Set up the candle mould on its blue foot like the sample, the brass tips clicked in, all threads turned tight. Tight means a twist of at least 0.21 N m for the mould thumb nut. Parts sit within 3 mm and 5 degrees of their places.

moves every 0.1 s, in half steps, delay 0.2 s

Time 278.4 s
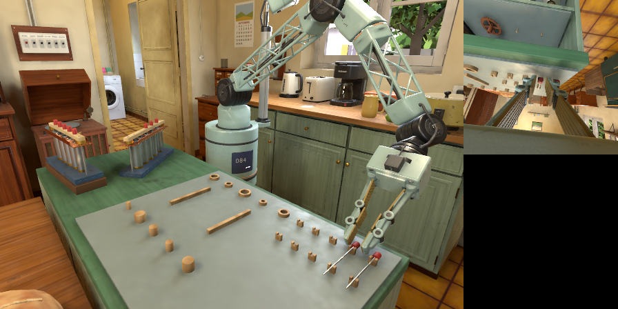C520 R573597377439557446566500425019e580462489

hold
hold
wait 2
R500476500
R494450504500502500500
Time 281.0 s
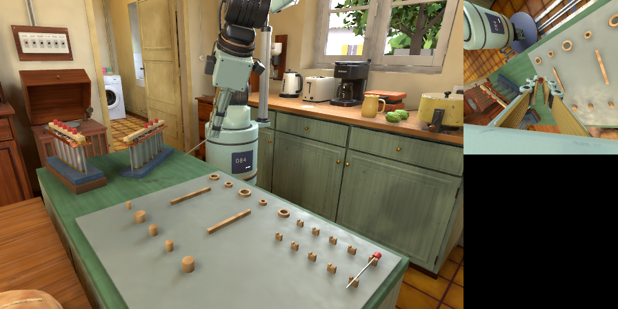C520 R482549446482591538506540408012e500410514

R415472564500518474500
R416472563497518475500
R418472563495516476500
R419474560492514477500
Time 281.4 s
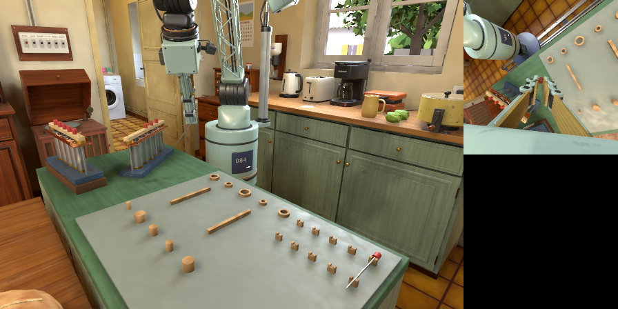C520 R464543459506593537502537407012e483404526

R422476559491514479500
R422478557491512481500
R425480556489512480500
R425480556486512481500
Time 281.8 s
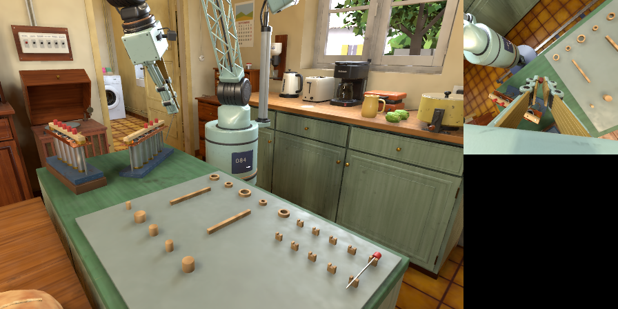C520 R447538472526592528497530405012e470400539

R426480554485512483500
R427480556483512484500
R425482556482512486500
R426482554482512486500
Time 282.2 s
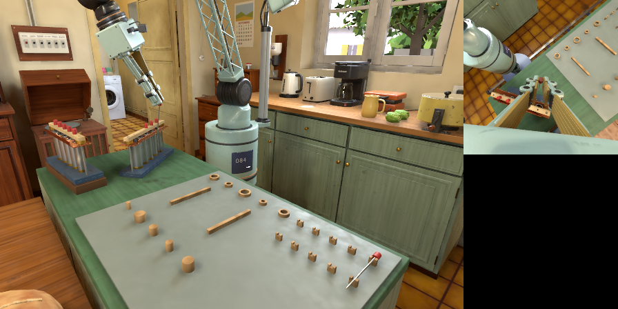C520 R432534484542590513492518402012e460397552

R427482552483512484500
R428482553483510484500
R438492546484508487500
R452502537489508491500
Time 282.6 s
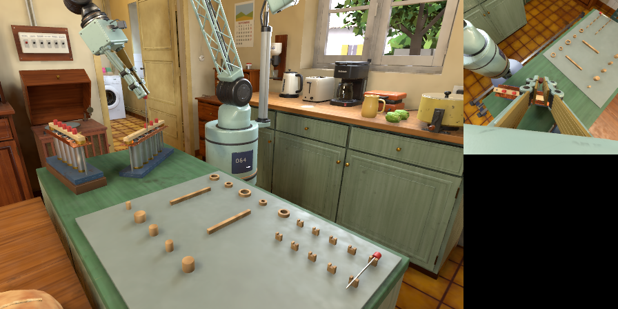C520 R416530495553585495484505401012e450397563

R472506521496504494500
hold
hold
R503500499501500503500
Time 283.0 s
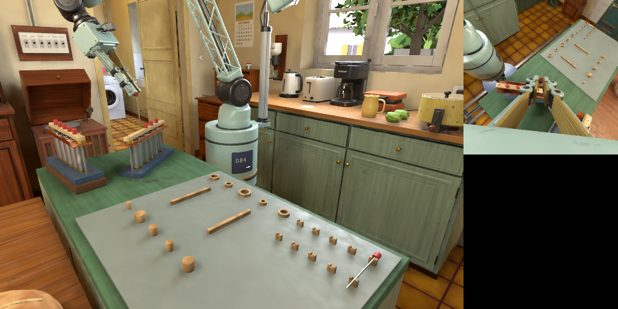C520 R409530500557581488480500402012e444398566

hold
hold
hold
hold
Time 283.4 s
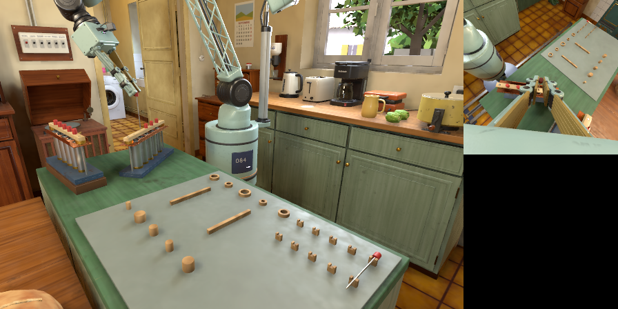C520 R409530500556582488480500402012e445398566

hold
R503500499
hold
R502500501
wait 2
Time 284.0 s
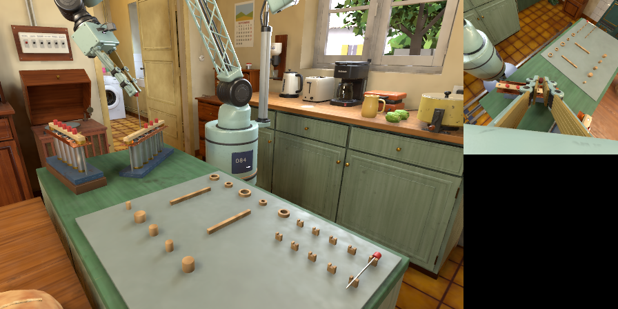C520 R409530500556582488480500402012e445398566

R498506499
R496512498
R496516498
R500518500
R500518500
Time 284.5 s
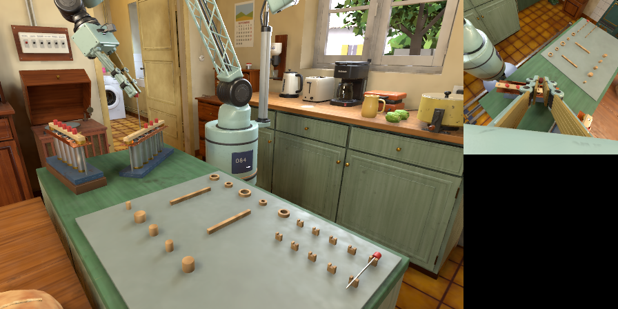C520 R409532500556582489480500402012e443399565

R500516500
R498510499
hold
R500500500
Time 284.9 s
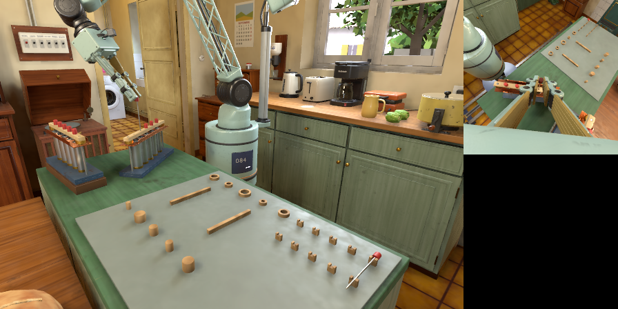C520 R409535500557582488480500402012e442400564

hold
R500504500
R500524500
R500546500
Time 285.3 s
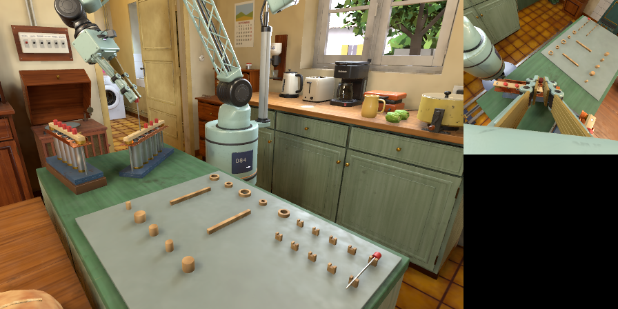C520 R409535500556582488480500402012e442400564

R500560500
R500564500
R500566500499500502500
R500564500
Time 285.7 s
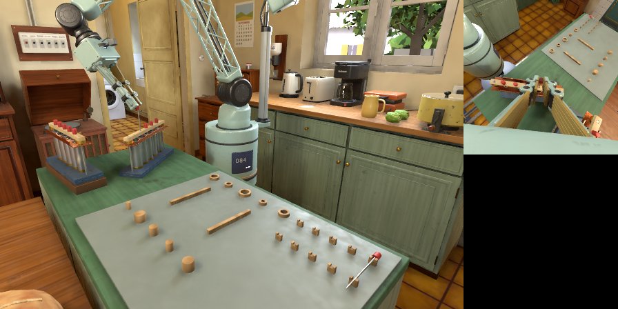C520 R409545500557581489480500402012e436403560

R500554500
R500542500
R499532502
R500524500
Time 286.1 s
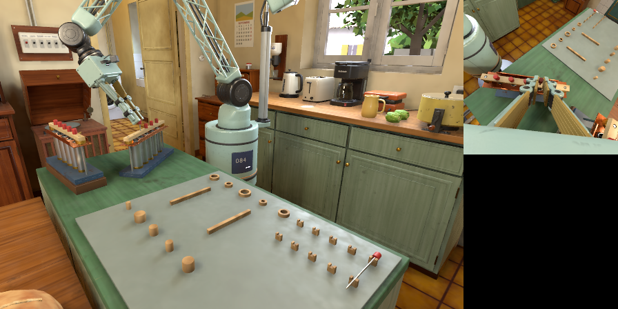C520 R409558500557581488480500402012e430407556

R500512500
R500504500
hold
hold
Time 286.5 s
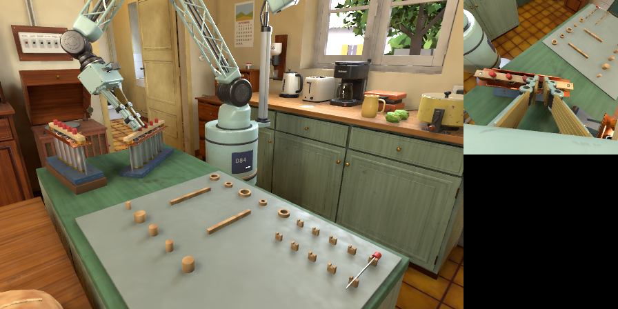C520 R409562500557582488480500402012e429408555

hold
R500500500500500500510
hold
hold
hold
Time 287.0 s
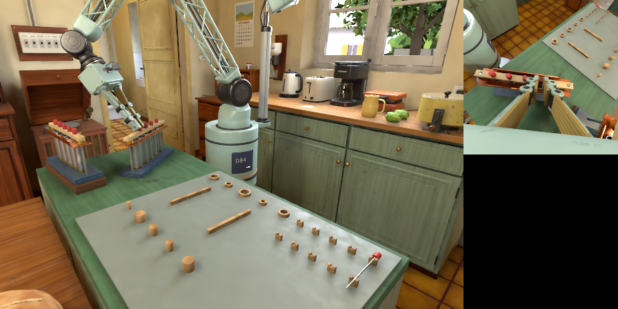C520 R409562500556582488480500402023e429408556

hold
hold
R500474500
R503448497500500500505
R524430484505496504500
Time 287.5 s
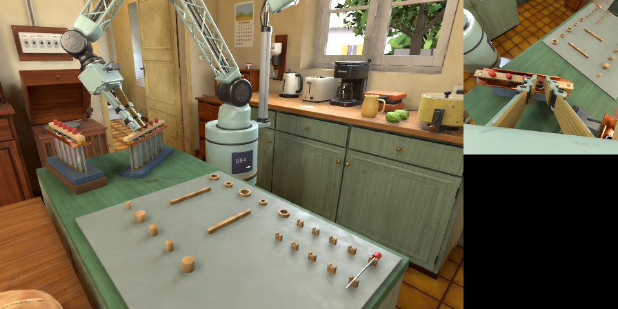C520 R409561500557582488480500402023e430408556

R545434464511490509500
R566462451516486513500
R572498445518484514500
R576520443519484512500
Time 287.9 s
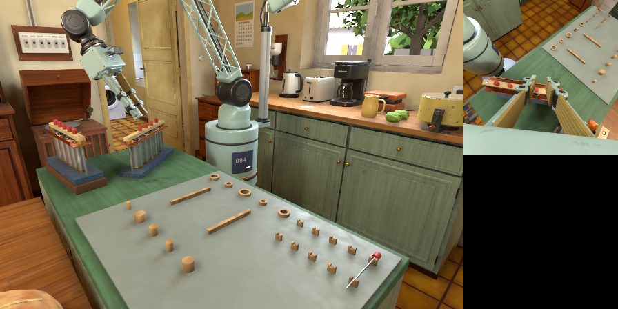C520 R417548494551586497486505401028e444401556

R578520443519484512500
R578518443516486513500
R576520441514486514500
R576520441513486516500
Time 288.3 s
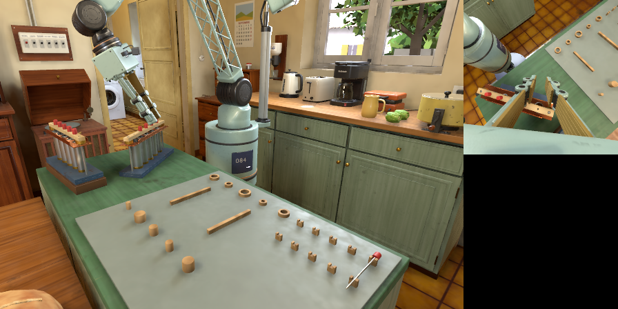C520 R433552482541590516496519402028e455403542

R578520441513484516500
R581520440512484518500
R580520438509486519500
R582518439507486520500
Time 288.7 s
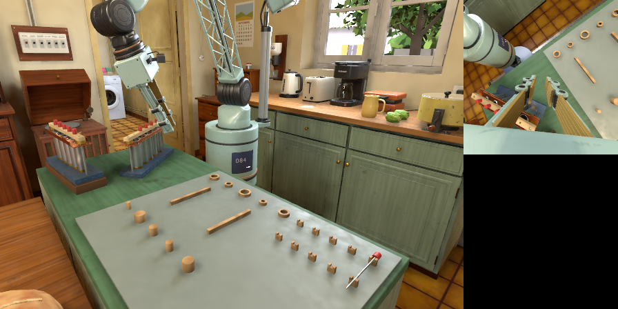C520 R450556469526592530505530405028e467406528

R584520437507484520500
R585522436504484521500
R587522432503484523500
R588520435501484524500
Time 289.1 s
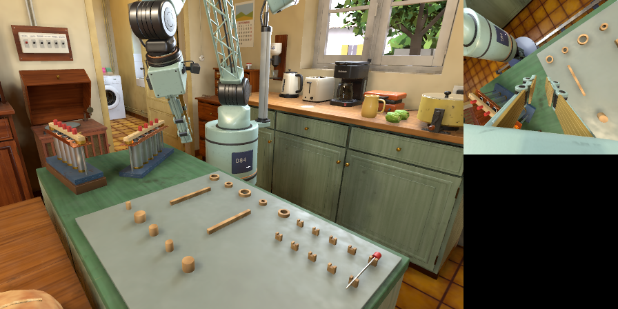C520 R467561455506592538510537408028e482411515

R592522430498482525500
R594524429496480526500
R598526426494480526500
R601526423491480527500
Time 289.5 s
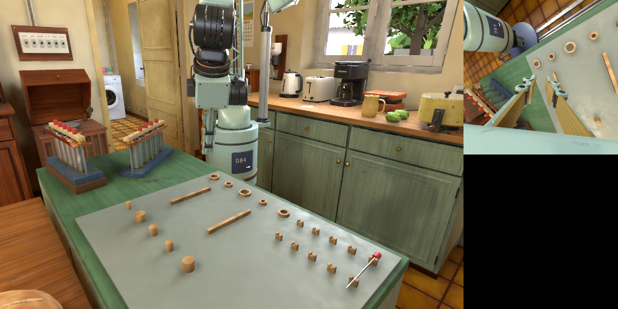C520 R487565441483591539515541410028e501418503

R602526421489478528500
R602526421487476527500
R600526420483476525500
R600526420479476524500
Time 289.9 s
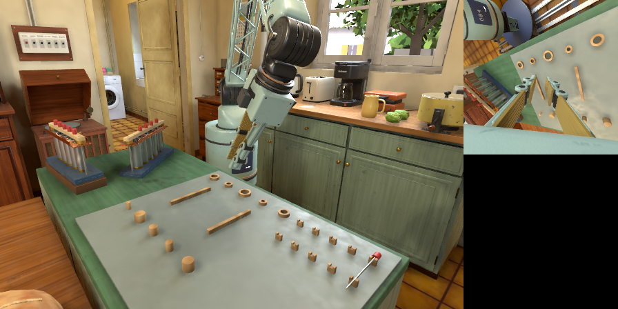C520 R508570424460587529521540411028e524428494

R602526421477476523500
R599524422476474521500
R600526420475472518500
R600524420472472515500
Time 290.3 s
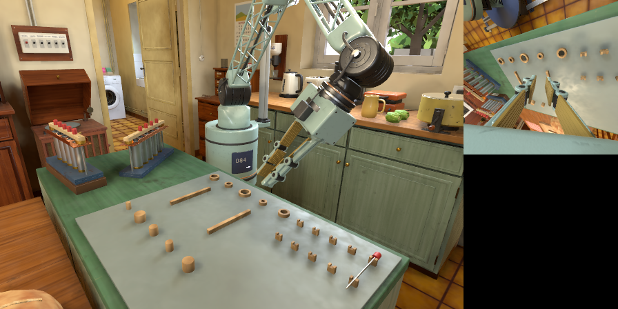C520 R533576405440580507531531410028e545439489

R601526418471472514500
R600524420469470511500
R601526418468468510500
R600524420468468509500
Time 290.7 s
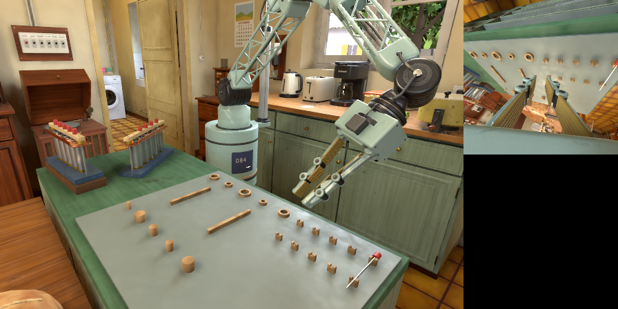C520 R552581390434573484543520412028e563449488

R600526420469468507500
R596524420467468506500
R578528437472474504500
R552532457481480503500
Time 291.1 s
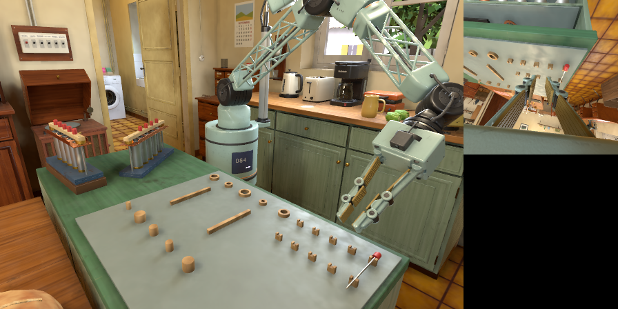C520 R573586374435563457559506420028e577460488

R523524475488486502500
R505510489
R494502498
hold
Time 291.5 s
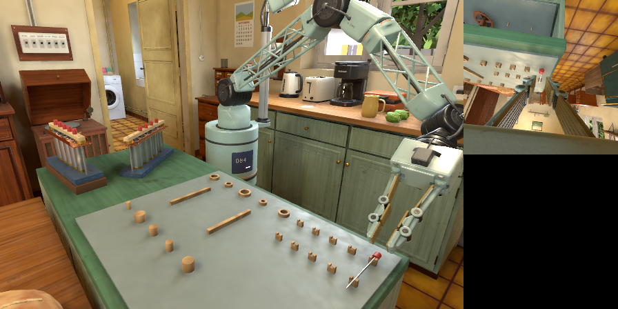C520 R581590368438557446566501425028e583466488

hold
hold
hold
R496500498
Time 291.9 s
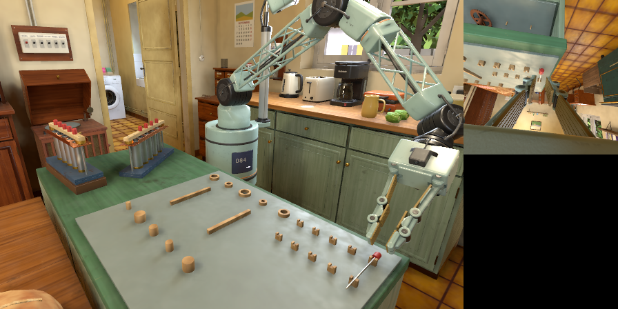C520 R581590368439557445567500426028e582465488

hold
hold
hold
R499514502
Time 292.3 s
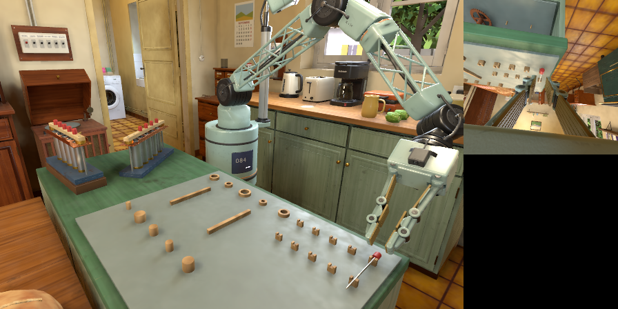C520 R580590368439557445567500426028e582465488

R499528502
R500536500
R502530501
R502516501
hold
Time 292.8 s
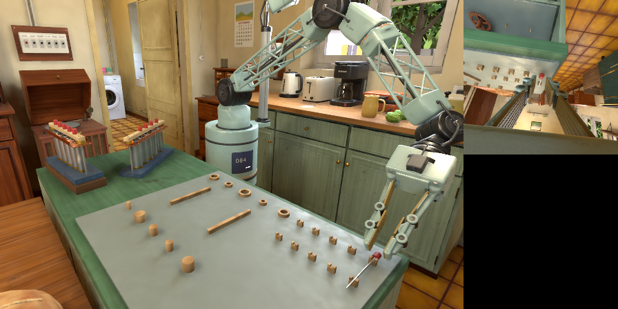C520 R580596368439557446567500425028e583469486

hold
R500500500500502500479
hold
R501500498500500500500
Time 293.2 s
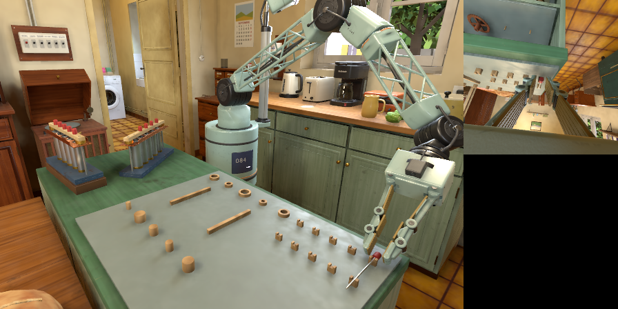C520 R580597368439557445567500425028e583469486

R500500500
hold
hold
hold
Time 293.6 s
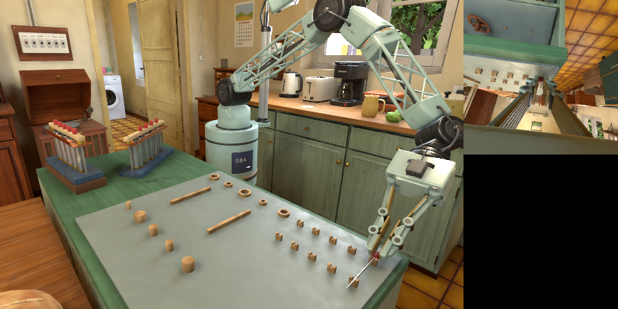C520 R580597368438557446566500425013e583469486

hold
hold
hold
R503500499
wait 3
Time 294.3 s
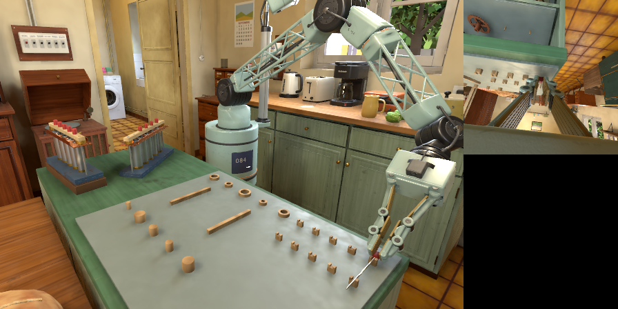C520 R581597368438557446566500425012e583470486

R500476500
R494450504501500498500
R466434525504504491500
R433438546506508481500
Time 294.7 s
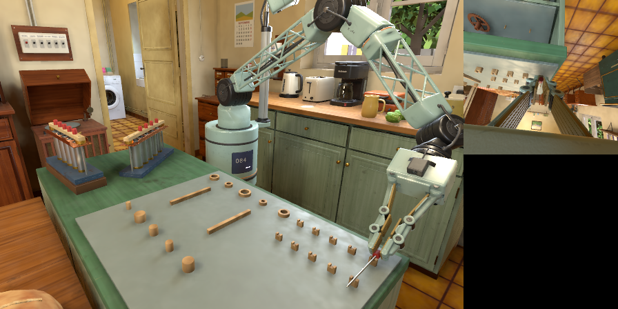C520 R580593368438557445566500425012e582466487

R404448564509512473500
R394458573511514472500
R389462575512516470500
R389464575512518470500
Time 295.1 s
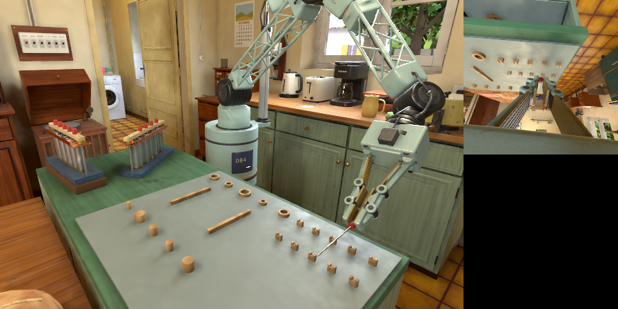C520 R563581380446568450562492422012e566443496

R388462577514518471500
R391464576514516471500
R389462575514516471500
R389462575512516470500
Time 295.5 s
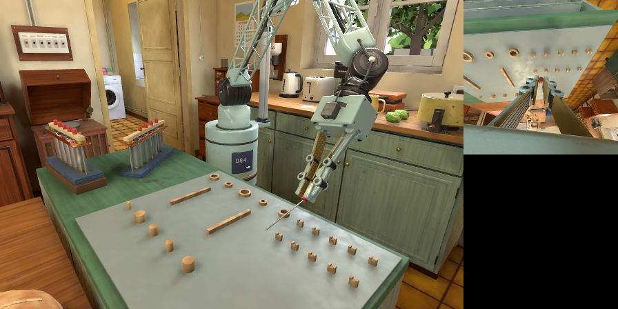C520 R540574396457581459551485416012e544422507

R389464575511516472500
R389462575511516472500
R389462575513516473500
R389462575513516473500
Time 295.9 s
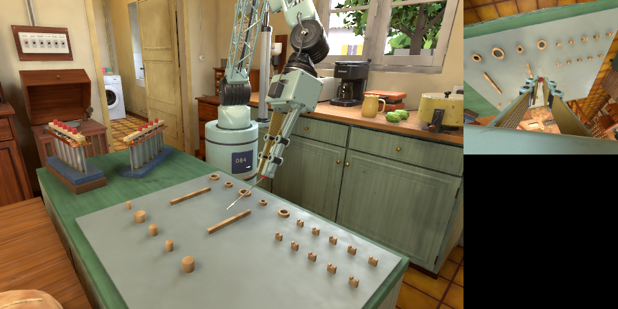C520 R517566412471590468539480410012e522407521

R395464571511514472500
R397466570511512474500
R403468568510512476500
R407468563509512478500
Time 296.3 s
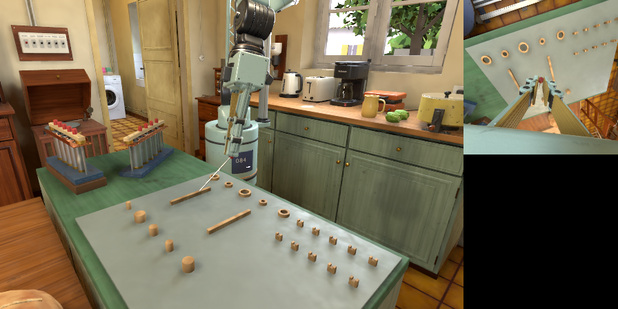C520 R495558428488596476527480406012e503398536

R408470561509512478500
R407470563511512479500
R408470561509512478500
R410470560509512478500
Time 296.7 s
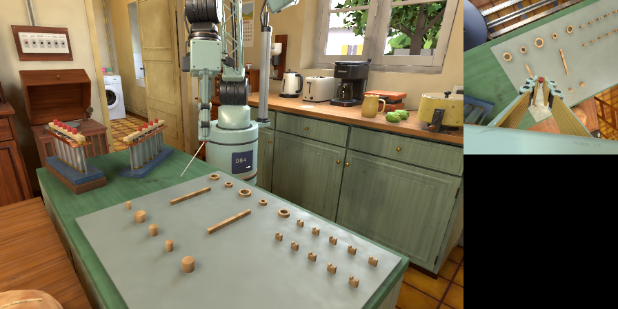C520 R475552441503598481516481403012e491394547

R410470560509510478500
R412470561511510479500
R410470560510510480500
R408470561510512480500
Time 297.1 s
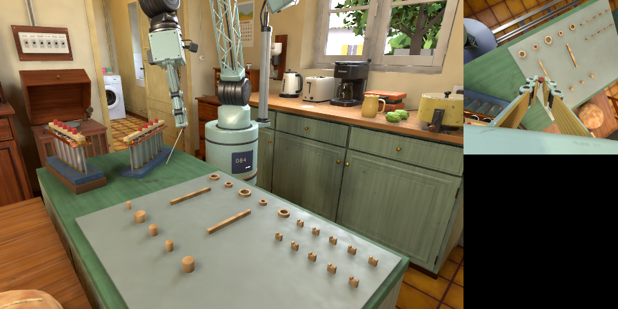C520 R457545454519597484505483402012e479392554

R408470561509510478500
R408470561510510476500
R407470563510510476500
R402468565510510476500
